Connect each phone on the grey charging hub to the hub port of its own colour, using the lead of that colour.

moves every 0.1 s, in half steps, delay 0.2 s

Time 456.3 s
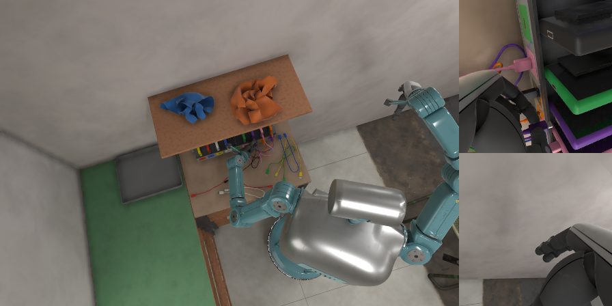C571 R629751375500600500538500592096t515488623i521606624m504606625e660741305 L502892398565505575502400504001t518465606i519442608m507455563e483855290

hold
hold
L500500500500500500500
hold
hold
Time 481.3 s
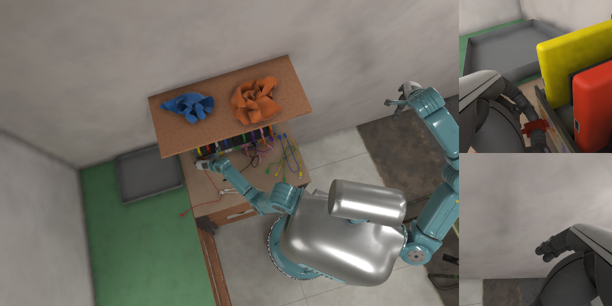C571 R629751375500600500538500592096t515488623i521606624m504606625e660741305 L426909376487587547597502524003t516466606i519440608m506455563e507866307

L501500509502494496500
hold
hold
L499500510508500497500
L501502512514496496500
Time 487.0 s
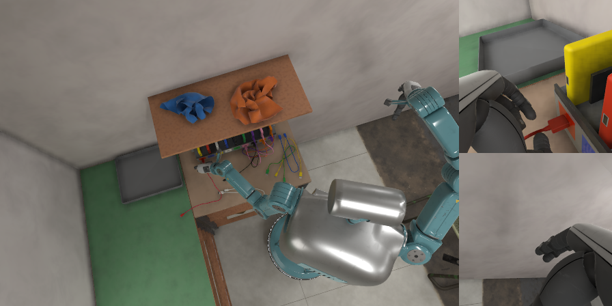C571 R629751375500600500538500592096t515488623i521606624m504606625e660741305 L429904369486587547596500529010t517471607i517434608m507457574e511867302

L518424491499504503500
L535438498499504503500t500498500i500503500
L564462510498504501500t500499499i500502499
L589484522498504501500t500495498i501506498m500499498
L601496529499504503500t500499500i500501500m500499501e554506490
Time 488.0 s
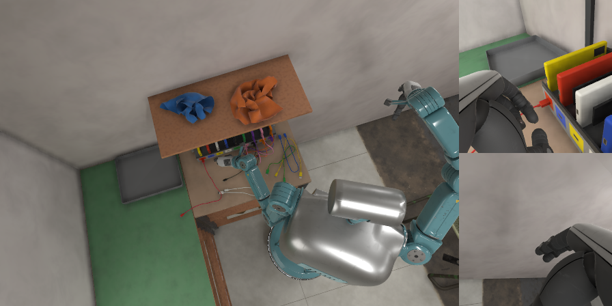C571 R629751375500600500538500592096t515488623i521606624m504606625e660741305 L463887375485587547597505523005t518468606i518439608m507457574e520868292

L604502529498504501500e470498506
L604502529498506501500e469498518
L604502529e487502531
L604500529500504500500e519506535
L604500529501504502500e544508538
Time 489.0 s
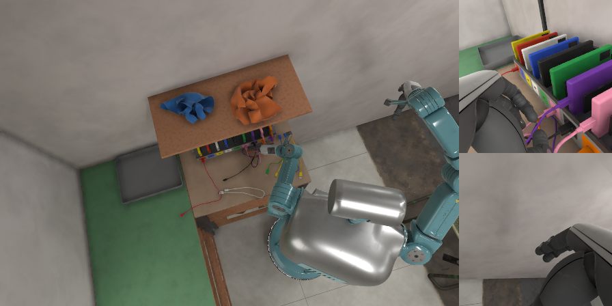C571 R629751375500600500538500592096t515488623i521606624m504606625e660741305 L516886389484587547598509516005t518468607i518438608m507456575e526869303

L603500527501512502500e532492544
L603500527500518500500e530490540
L598504528498522501500e527490540
L585512530498518501500e525488541
L553532532500500500500e522484548
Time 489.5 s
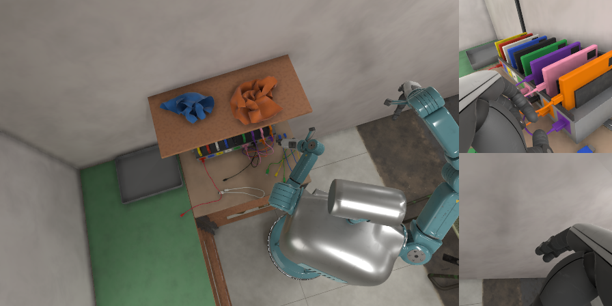C571 R629751375500600500538500592096t515488623i521606624m504606625e660741305 L543886397487586549599511506005t518468607i518438608m507456575e535867315

L519550535500478500500e524480554
L493564536500464500500e527474561
L483568536500460500500e527466569
L480558528498464501500e523464564
L485542520498472501500e523468549
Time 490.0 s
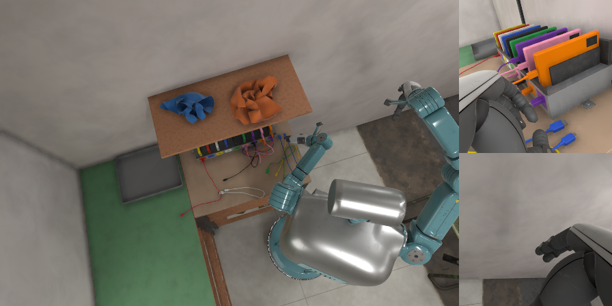C571 R629751375500600500538500592096t515488623i521606624m504606625e660741305 L551898406480586547597513519005t518468607i518438608m507456575e542862328

L492522510500486500500e515482526
hold
hold
hold
hold
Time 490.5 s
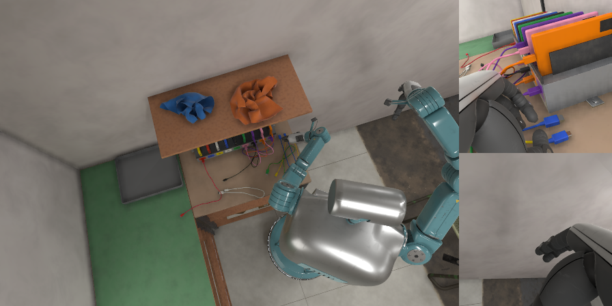C571 R629751375500600500538500592096t515488623i521606624m504606625e660741305 L548905409472586543593514534005t518468607i518438608m507456575e547856339

L494512506
L491524511500504500500
L486534514500506500500
L485538517500506500500
L485534517
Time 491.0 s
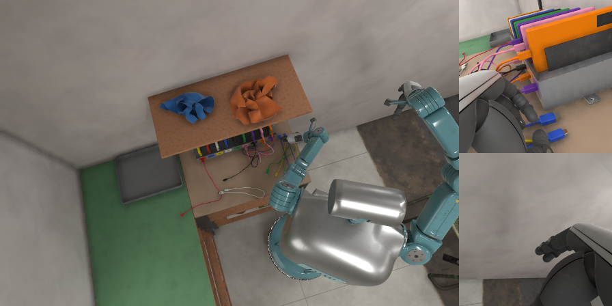C571 R629751375500600500538500592096t515488623i521606624m504606625e660741305 L547909411473586543594514532005t518468607i518438608m507456575e546855340

L491526516
L493520512
L496514508t500497500i500503500
L497512502t499495500i500505500
hold
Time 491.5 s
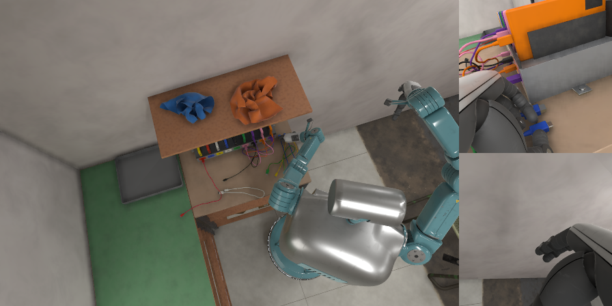C571 R629751375500600500538500592096t515488623i521606624m504606625e660741305 L544915415473586544594514531005t518467606i518439607m507456575e548852343

L499512498t500502500i500499501
L499514498t500499498i500502498m500500499
Lt500496497i501505497m500500497
Lt500493497i501507497
Lm500500497
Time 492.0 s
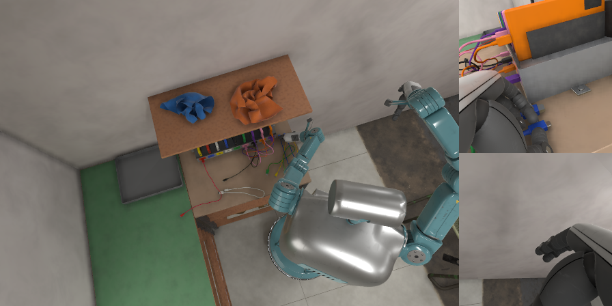C571 R629751375500600500538500592096t515488623i521606624m504606625e660741305 L544915415473585544594514531001t518465606i519441606m507456574e549851345

Lm500500497
Lt501493497m500500497
Lm500500497
L499512498m500500497
L499508498
L499506498m500500497
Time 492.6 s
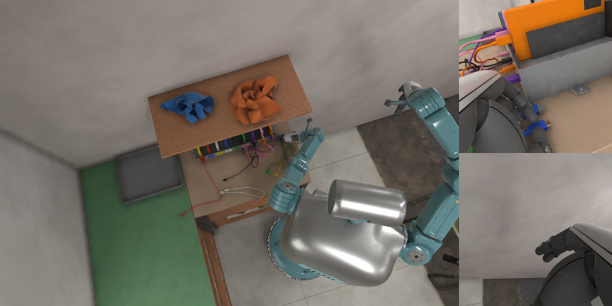C571 R629751375500600500538500592096t515488623i521606624m504606625e660741305 L544915415472585544594514531001t518465606i519442606m507456568e549851345

L499496498499502498500
L501484494499506498500t500492496i501507497m500500497
L506466491500516500500
L514452481500530500500t500494497i501505498m500499498
L520442469502542499500t500496498i500504499
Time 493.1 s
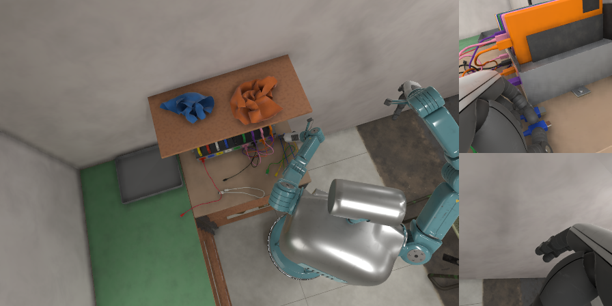C571 R629751375500600500538500592096t515488623i521606624m504606625e660741305 L545913414475586544595514528001t518465606i518442607m507456564e547853342

L526438463502550499500i501505499
L524442464500548500500t501495497i501505498e432528452
L522454471499540503500t501494497i501506497
L514470481501528502500t501492496i501507496
hold
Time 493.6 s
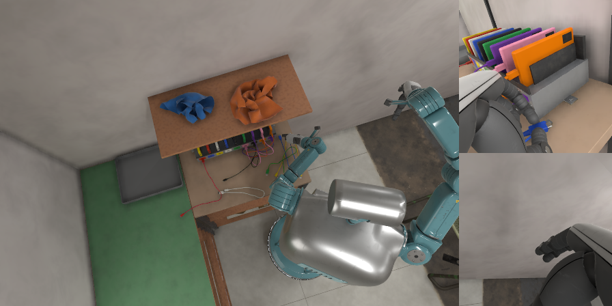C571 R629751375500600500538500592096t515488623i521606624m504606625e660741305 L551897406495586551598514487001t518465606i518442608m507455563e529865326

L502498499t500494497i501505497
Lt500497498i500503498
hold
hold
hold
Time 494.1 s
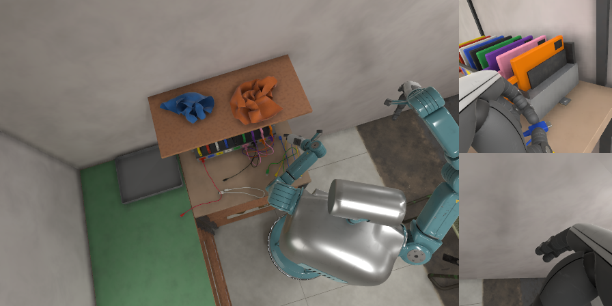C571 R629751375500600500538500592096t515488623i521606624m504606625e660741305 L552896405497586551597514482001t518465606i518442607m507455563e527865325

L503490493500512500500
L503478486500526500500
L503466476500542500500
L507456471500554500500
L508450468500560500500t501496498m500500501e404486483
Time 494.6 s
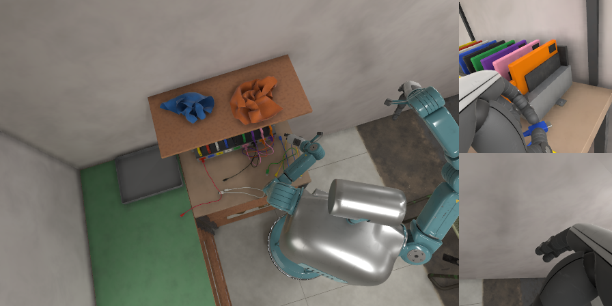C571 R629751375500600500538500592096t515488623i521606624m504606625e660741305 L553893404504586551594514470001t518465606i518442607m507455563e523866323

L508450468500562500500e400476490
L508450468500562500500t501495498i501504498e400468495
L509450467500562500500e402460501
L508448466500562500500m500500499
L505450465499562498500
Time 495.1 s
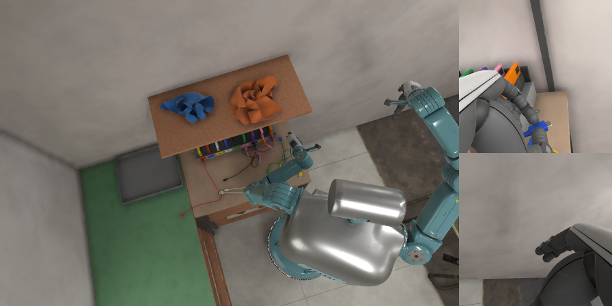C571 R629751375500600500538500592096t515488623i521606624m504606625e660741305 L556880395530586542565514425001t518465606i518442607m507455564e499861319

L495450465499562498500t500494497i501505497
L487452463500562500500t500493497i501506497
L479456466500562500500t500492496i501507496e387352523
L476460471500560500500e400326526
L479464473497552499500t501491496e431348515
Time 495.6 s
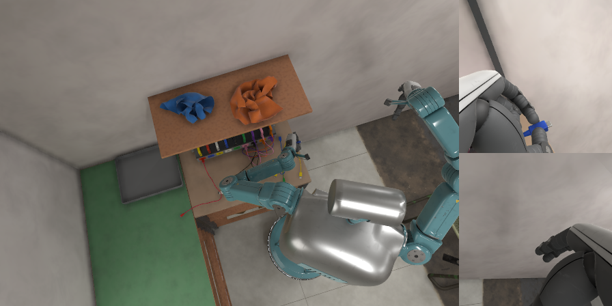C571 R629751375500600500538500592096t515488623i521606624m504606625e660741305 L556867385548586520515514402001t518465606i519442607m507455563e472842321

L487468473497544499500t501492496i501507497e461398495
L488468472499538498500t501493497i501506498e476442475
L483466468499538498500t500496498i500503499e479466458
L477460462499540498500e483476449
L470456460501538497500i501504498e484488436
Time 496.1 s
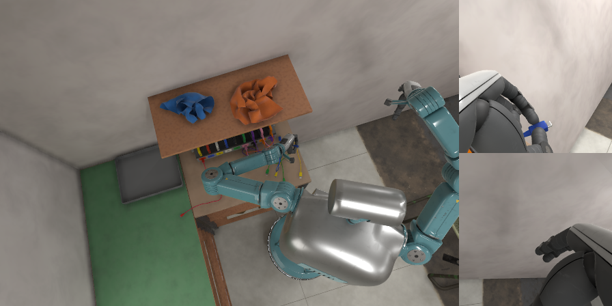C571 R629751375500600500538500592096t515488623i521606624m504606625e660741305 L551858376552586497473513405001t518465606i518442608m507455563e456810322

L452454460499526496500t501495497i501505497e490520406
L433454458497514492500t501494497e506556380
L422452451495506489500t501493497i501506497e526576370
L418450446494500487500t500492496i501507496e546590375
L421448443492496488500t501491496i502508496e560590395
